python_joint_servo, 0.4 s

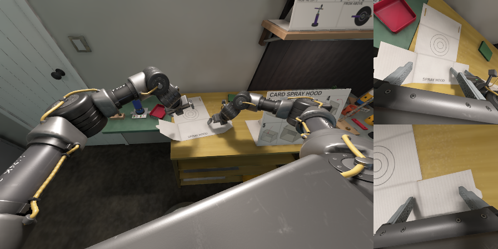R joints 55 55 -74 97 -56 -37 -58, 563 -396 837, 43 -5 -90, -11 -99 0, 110. L joints 82 -9 -82 72 -68 -27 -23, 580 -161 998, 37 -36 -86, -15 -93 33, 110. Torso joints 787. Base. Camera 120 -25 1477, 59 -21 -78, -33 -94 0
right.servo_j([0.966, 0.954, -1.283, 1.688, -0.984, -0.639, -1.007])
right.gripper.move(0.110)
left.servo_j([1.433, -0.151, -1.438, 1.251, -1.191, -0.469, -0.406])
left.gripper.move(0.110)
torso.move(0.787)
base.move(0.000, 0.000, 0.000)

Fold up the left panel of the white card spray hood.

right.servo_j([0.961, 0.947, -1.287, 1.673, -0.979, -0.634, -1.014])
left.servo_j([1.288, -0.052, -1.561, 1.656, -1.121, -0.800, -0.294])
